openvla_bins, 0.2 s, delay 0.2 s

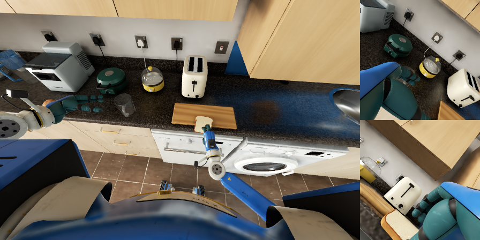R 136 59 672, -3 -34 94, -3 -94 -34, 54, tips 15 -12 123, 21 57 125, 4 57 125. L -306 -63 454, 87 -7 49, 46 48 -74, 96, tips 15 12 123, 21 -106 124, 4 -106 125. Base. Head 7 55. Camera 637, 0 -57 -82

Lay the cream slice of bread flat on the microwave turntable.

129 122 138 125 128 128 144 128 128 128 128 128 128 128 128 128 128 128 128 128 128 128 255 128 128 128 128 128 128 128 128 128 128 128 128 128 128
